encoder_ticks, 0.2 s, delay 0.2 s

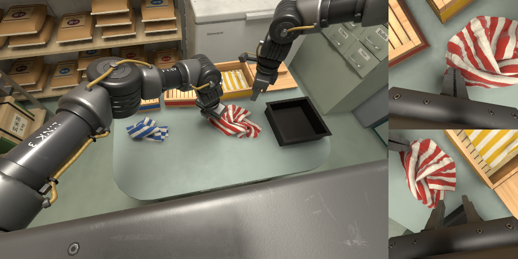R joints 102 38 -126 98 -61 5 88, 530 -330 131, 0 0 -100, 86 -50 0, 36. L joints 76 -20 -106 54 -59 -11 114, 519 -166 40, 17 -19 -97, -75 -66 0, 2. Torso joints 795. Camera 115 -12 673, 48 -9 -87, -18 -98 0
3208,2482,613,3158,1359,2110,3050,36,2908,1819,839,2659,1372,1924,3349,2,795

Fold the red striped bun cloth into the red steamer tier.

3208,2481,613,3158,1359,2110,3050,36,2929,1877,847,2754,1373,1925,3313,0,795
